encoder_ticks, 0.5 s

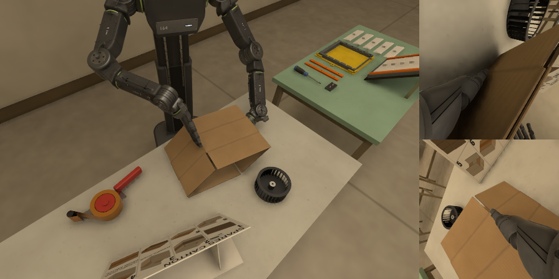R joints 63 28 -75 78 79 -47 121, 610 4 208, 8 95 -29, 42 -30 -86, 23, tips 46 87 63, 22 118 85, 5 128 87, -14 122 81, -34 104 70. L joints 37 29 -62 44 -15 48 -141, 591 136 92, 31 -85 42, -41 28 87, 25, tips 47 -87 63, 23 -120 81, 4 -129 86, -15 -121 83, -33 -103 72. Torso joints 850. Base. Camera 1189 -191 893, -59 21 -78, 29 96 4
2762,2370,1197,2938,2949,1519,3424,23,46,87,63,22,118,85,5,128,87,-14,122,81,-34,104,70,2466,2377,1342,2549,1877,2594,440,25,47,-87,63,23,-120,81,4,-129,86,-15,-121,83,-33,-103,72,850,0,0,2048

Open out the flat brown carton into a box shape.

2783,2462,1226,2967,3058,1486,3336,22,47,87,63,23,120,82,1,128,86,-14,119,85,-34,104,71,2506,2459,1253,2704,1858,2456,501,24,47,-87,63,23,-120,82,2,-128,87,-16,-121,83,-33,-103,72,850,0,0,2048
